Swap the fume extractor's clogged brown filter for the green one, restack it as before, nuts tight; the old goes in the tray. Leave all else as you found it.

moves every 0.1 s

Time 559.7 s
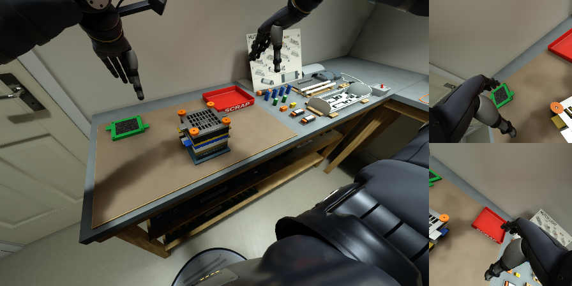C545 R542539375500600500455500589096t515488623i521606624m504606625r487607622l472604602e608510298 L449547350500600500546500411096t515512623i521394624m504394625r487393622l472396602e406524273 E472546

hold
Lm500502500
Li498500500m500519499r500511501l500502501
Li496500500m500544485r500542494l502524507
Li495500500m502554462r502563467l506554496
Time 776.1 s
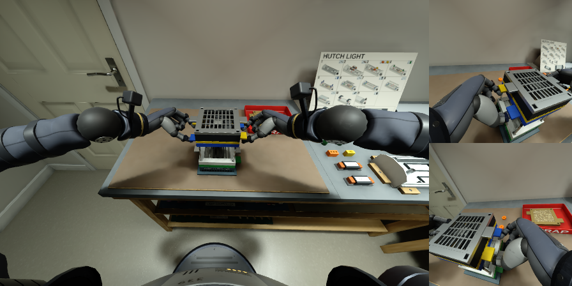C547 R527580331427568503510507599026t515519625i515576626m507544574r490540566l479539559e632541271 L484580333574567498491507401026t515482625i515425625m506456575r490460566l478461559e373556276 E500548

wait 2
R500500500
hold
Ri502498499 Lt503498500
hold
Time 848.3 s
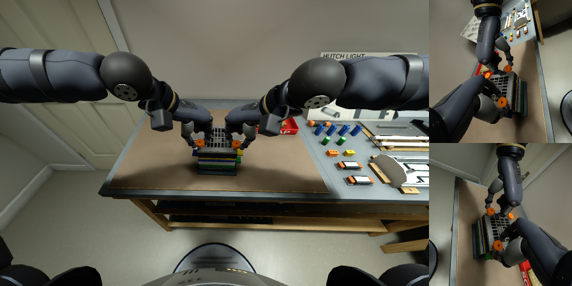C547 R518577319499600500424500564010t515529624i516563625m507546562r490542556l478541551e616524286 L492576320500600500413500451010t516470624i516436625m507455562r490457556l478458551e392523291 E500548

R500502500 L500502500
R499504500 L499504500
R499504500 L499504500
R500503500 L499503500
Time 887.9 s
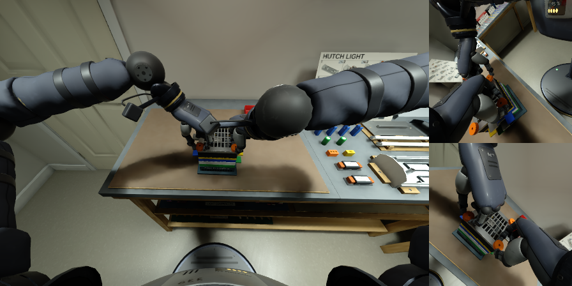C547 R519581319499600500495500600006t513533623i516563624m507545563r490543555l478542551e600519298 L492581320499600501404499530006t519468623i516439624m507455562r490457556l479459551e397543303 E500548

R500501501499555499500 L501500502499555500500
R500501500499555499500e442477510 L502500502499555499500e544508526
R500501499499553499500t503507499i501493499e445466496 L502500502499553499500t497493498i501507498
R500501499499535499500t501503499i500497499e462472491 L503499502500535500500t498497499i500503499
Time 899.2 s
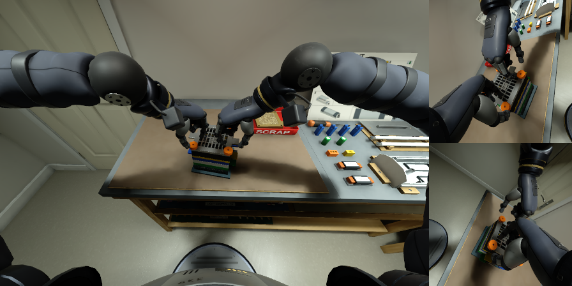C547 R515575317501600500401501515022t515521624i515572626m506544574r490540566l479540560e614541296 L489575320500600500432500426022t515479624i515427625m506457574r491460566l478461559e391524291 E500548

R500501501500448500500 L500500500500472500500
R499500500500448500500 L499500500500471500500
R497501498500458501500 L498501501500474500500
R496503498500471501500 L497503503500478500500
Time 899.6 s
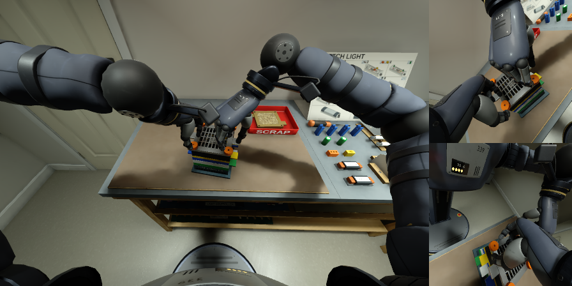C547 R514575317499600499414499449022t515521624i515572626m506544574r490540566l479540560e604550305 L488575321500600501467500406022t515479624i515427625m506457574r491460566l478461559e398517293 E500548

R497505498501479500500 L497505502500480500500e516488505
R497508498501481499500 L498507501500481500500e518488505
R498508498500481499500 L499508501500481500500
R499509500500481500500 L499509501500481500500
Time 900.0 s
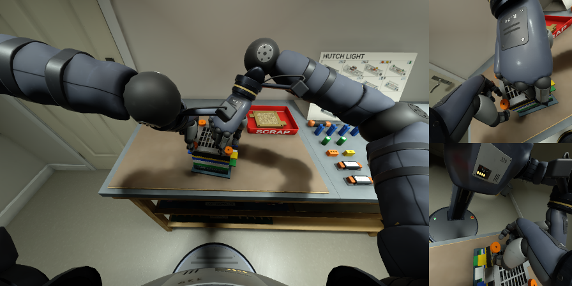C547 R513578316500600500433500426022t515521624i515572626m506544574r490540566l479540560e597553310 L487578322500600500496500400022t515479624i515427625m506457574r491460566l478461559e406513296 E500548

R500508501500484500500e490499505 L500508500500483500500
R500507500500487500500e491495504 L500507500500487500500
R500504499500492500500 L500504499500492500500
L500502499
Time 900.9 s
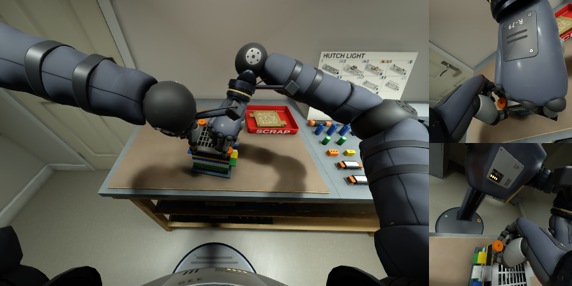C547 R513580316500600500446500416012t515527624i515565626m506544574r490540566l479540560e593552311 L487581322500600500512500401014t515473624i515433626m506457574r491460566l478461559e412511299 E500548

Rt500504499i500495498m500500499l500500499 Lt500497500i500504500m500500501
Rt501507498i501492497m500500497r500500498l500500497 Lt500497500i500504500
Rt501510497i501489497r500500497 Lm500500501
Ri501490498m500500497l500500497 Lt500499499i500502499
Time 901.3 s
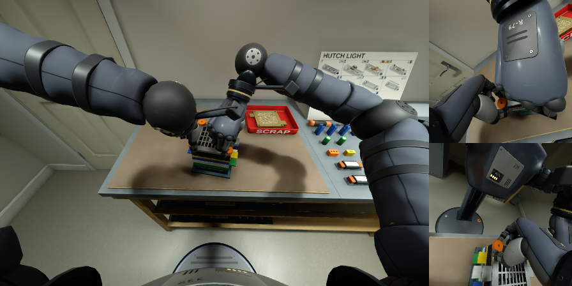C547 R513581316500600500446500416010t515528624i515564625m507544572r491540563l479540557e593552311 L487581322500600500512500401011t515472625i515435626m506457574r491460566l478461559e412511299 E500548

Rt501510497m500500497r500500497l500500498 Lt500495498i500506498m500500498r500500499l501500499
Rt501510498m500500497r500500497l500500498 Lt500490497i501510497m500500497r500500497l501500497
Ri502490497m500500497l500501498 Lt501489497i502510497m500500497
Rm500500497r500500497l500501498 Li502510497m500500497r500500497l500500497
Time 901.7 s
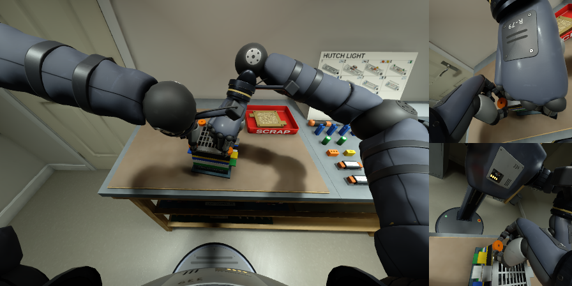C547 R513581316500600499446500416010t515529624i516564625m507544568r491540560l479540554e593552311 L487581322500600500512500401010t515471624i516436625m506457572r491460563l479461557e412511299 E500548

Lt501490498m500500497r500500497
Rm500500497r499501497l500501498 L500499500m500500497l500500498
Lm500500497r500500497l501499498
Rm500500497l500501498
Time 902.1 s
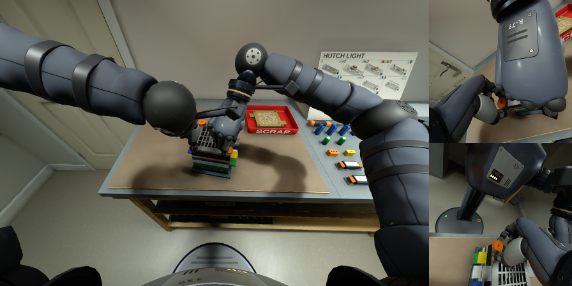C547 R513581316500600500446500416010t515529624i516564625m507544565r490541557l478541552e593552311 L487581322500600500512500401010t515471624i516437625m506456568r491460559l479460554e412511299 E500548

R500500500500506500500m500501498r500501499 Lm500500497r499499497l500499498
R500500500500527500500
R500500500501545500500e537495480 Lm500500497l500500498
R501499500500552500500t503510497r500502499
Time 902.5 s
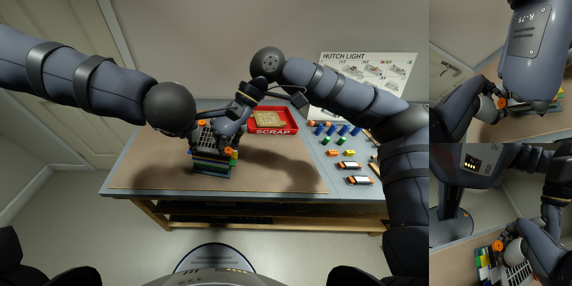C547 R513581316500600500414501450011t512529624i516564625m507545563r490541556l478542551e601552307 L487581322500600500512500401010t515471624i516437625m506456564r490459557l479459552e412512299 E500548

R501500500500553500500e535486475 Lm500499498r500499499l500499499
R500500500500551500500
R500499500500546501500t506509498e520475480 L500499500500502500500
R500499500500529501500 L500500500500520500500r500498499
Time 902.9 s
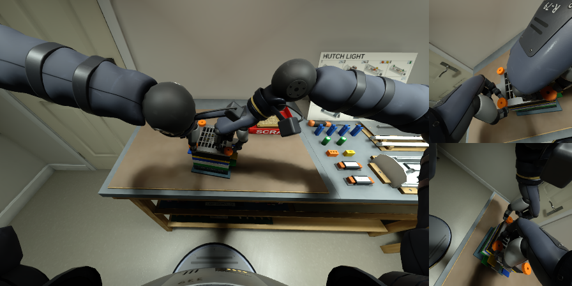C547 R513581316500600500402500518010t512530623i516564625m507545563r490543556l478542551e613544297 L487581322500600500507500400010t515471624i516436625m506455563r490459556l478458551e411512299 E500548

L500500500500541500500e458521486
R499500500500502500500 L499500500500550500500
L500500500500549500500
L500500500500546500500e469525486
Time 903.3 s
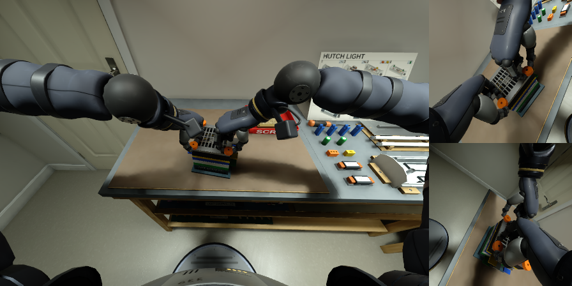C547 R513581316500600500402500522010t512529624i516563625m507545563r490543556l478542551e614542296 L487581321499600500440499420010t516471624i516437625m506455563r490457556l478458551e394522293 E500548

Rt507510498 L500499500500543499500
R501500500500502500500 L500499500500539499500
R501500500500517500500 L501499501501525499500
R501500500500534500500t508511497i500492497 L501499501501510499500
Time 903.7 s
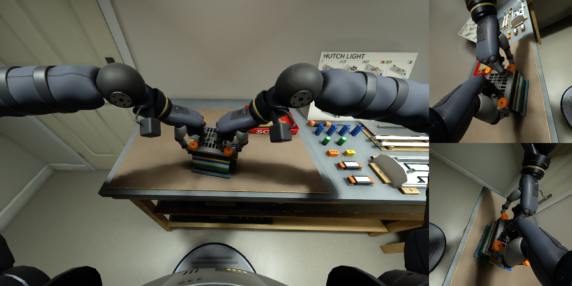C547 R513581316500600500408500538010t513529624i516563625m507545563r490543556l478542551e614541295 L487581321501600501410501455010t517472624i516437625m506455563r490457556l478458551e388531291 E500548

R501500499500542500500
R500500500500545500500e484473506
R500500500500547500500t508509498
R500500500500549500500
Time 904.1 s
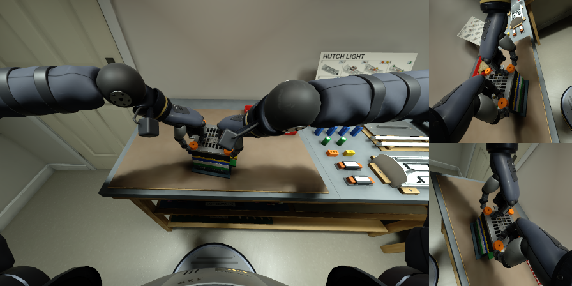C547 R513581316500600500452500588010t514530624i516565625m507545563r490543556l478542551e608531298 L487581322501600501410501456010t517472624i516437625m506455563r490457556l478458551e388531291 E500548

R500499500500541501500 L501500500500508501500
R501499501500522500500 L501500500500524501500e501527511
Rt501507498i500491498 L501500501500537501500e505545519
Rt497505499i500491498 L500500502500545500500t497490497
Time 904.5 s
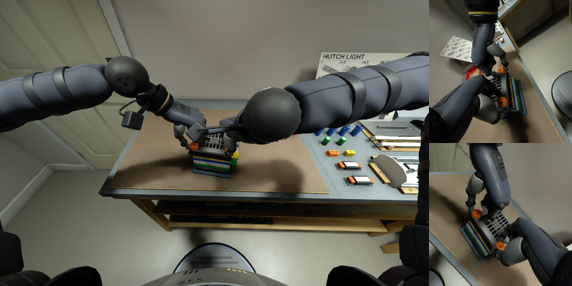C547 R512581316500600500478500598005t521533623i516563625m507545563r490543556l478542551e598525303 L488581321500600501401500486010t518471624i516436625m506455563r490457556l478458551e389541295 E500548

Ri500492498 L500500501499551500500
L501500501499553500500
L501500501500553500500t497493498
Rt497505498 L501499501500553500500e540503526
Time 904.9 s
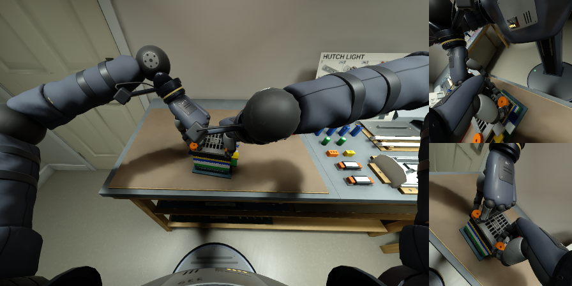C547 R512581316500600501478499598006t520533623i515562625m507545563r490543556l478542551e598525303 L487581321501600500426501567009t517469624i516435625m506455563r490457556l478458551e401550306 E500548

R504500501500502500500 L501499501500551501500e541495523
R504500501499514500500e488489502 L501499501500534501500
R503500500499528500500e472477504
R502501500499536500500 Lt497495499i502513497
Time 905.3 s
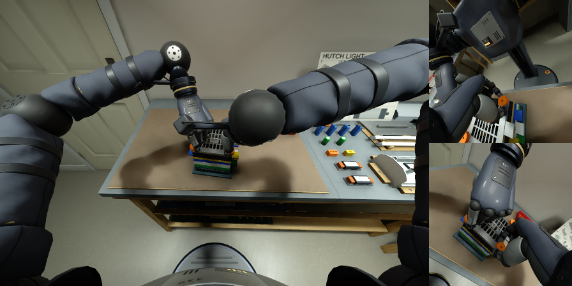C547 R512581316499600501506499600006t517533623i516562625m507545563r490543556l478542551e591520304 L488581321501600499457501590008t517467623i515432626m506455563r490457556l478458551e412549312 E500548

R502501500499538500500t498505499i501492498
R503500499499537499500e463480502 Li502515496
R503500498499535499500e464470493 Lt498497499
R503501497499524499500t501506499e477477492
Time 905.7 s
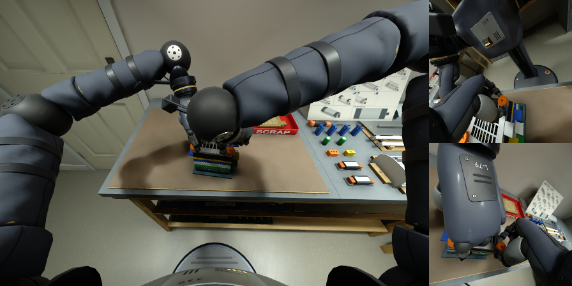C547 R512581317500600502555499584005t515533623i517561625m507545563r490543556l478542551e576511304 L488581321501600499457501590008t515467623i514432626m506455563r490457556l478458551e412549312 E500548

R503501497
R504501496498502500500t501503499
Rt500502499 Li503516496
R503501496i500495498 Lt499498499i502513497
R502500497t500501500i500498500 Lt500499500i501505499
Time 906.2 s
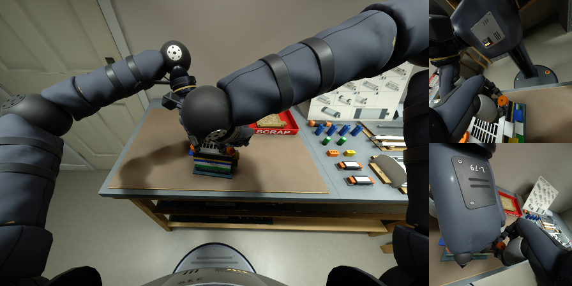C547 R512581317500600502558499581003t517535623i517560625m507545563r490543556l478542551e574509303 L488581321501600499457501590008t515467623i515431626m506455563r490457556l478458551e412549312 E500548

R501500499t500499500i500501500 L500500500t500501500i500499500
R500500499t500498500i500502500 L500499500t500502500i500498500
R500500500t500497500i500504500 L500499499t500503500i500497500
Rt500496500i500504500 Lt500504500i500496500
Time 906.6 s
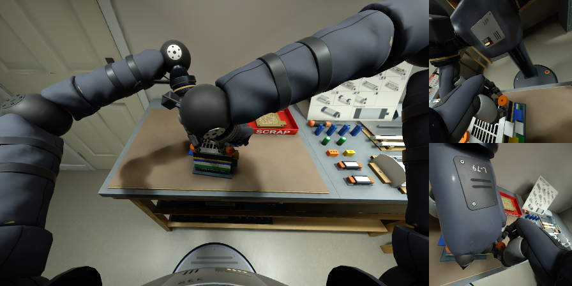C547 R512580317500600501558499581006t517532623i517563625m507545563r490543556l478542551e573509304 L488581321501600500457501590012t515469623i514429626m506455563r490457556l478458551e412549312 E500548

Rt499492501i499509500m500499505r500499502l500500502 Lt500508501i500497500m500501505r500501502l500500502
Rt499492501m500499506r500498506l500499504 Lt500507501i500500499m500502507r500502506l500501503
Rt499493501i499505500m500500506r500499505 Lt500506501m500501507r500501504l501503504
Rm499500506r500499503l501498505 Lm500500506l501502505
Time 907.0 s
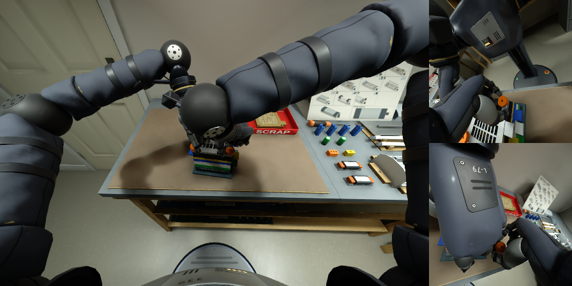C547 R512581317500600500558500581019t516524624i516571625m507544569r490541560l478541554e573509304 L488581321501600500457501590019t515477624i514427625m506457570r490459560l478460554e412549312 E500548

R500497499i499501500m499499505r500498504 L500497500r500502504l500500503
R500494499 L500494500l500500503
R500492500500496500500r500500502l500500502 L500493500500496500500m500499502
R500491500500490500500t500499500m500500501r500500502 L500492500500490500500r500500502
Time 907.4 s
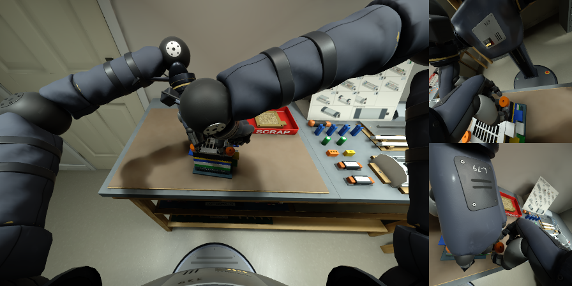C547 R512578317500600500556500583021t515522624i515572625m506543573r490539564l479539558e574508303 L487579321501600500455501589021t515478625i514427625m507457573r490461564l478461558e412548312 E500548

R501491500500486500500 L500490501500485500500t500501500l500500501
R502490501500485500500r500500501 L500489501500483500500r500499501
R503488501500484500500 L499488502500482500500r500499501e485491491
R504487502500483500500 L498488503500481500500e485488490
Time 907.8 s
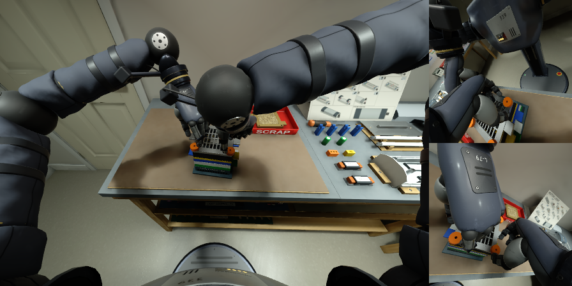C547 R513575318500600500539500592021t515521624i515572625m506543574r490540566l479540559e582508301 L487575322500600500437501578022t515479625i514427625m507456574r490460565l478461559e406545309 E500548

R505488503500483500500 L497487505500481500500e485492490
R506488504501484500500 L496487507500482500500e487494491
R508488506500484500500 L494488509500482500500e488493491
R510488507500483500500t500495500i500504500 L493489510500482500500t500504500i500497500e487494490
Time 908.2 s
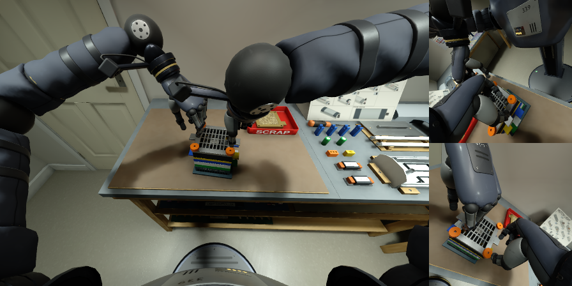C547 R515569319500600500512500599021t515521624i515572625m506543574r490540566l479540559e593511297 L485569325500600500416500554022t515479625i514427625m507456574r490460566l478461559e401542305 E500548

R512489507500483500500t500487500i500513500 L493490511500482500500t500512500i500489500e488494490
R513491507500484500500t500484500i500516500 L493491513501482500500t500516500i500484500e489492490
R513492508500484500500 L492492513501482500500
R513494508500484500500i500505500 L492493512500482500500
